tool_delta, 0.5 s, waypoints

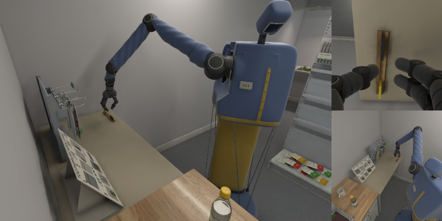R -458 643 1389, -16 98 14, -78 -4 -62, 24, tips 0 -24 177, 15 22 178, -15 23 178. Base. Camera 1582, 1 43 90, 100 -2 0

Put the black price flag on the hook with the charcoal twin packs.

R520490567499501502501t500500500i500501500m500500499 B500500500
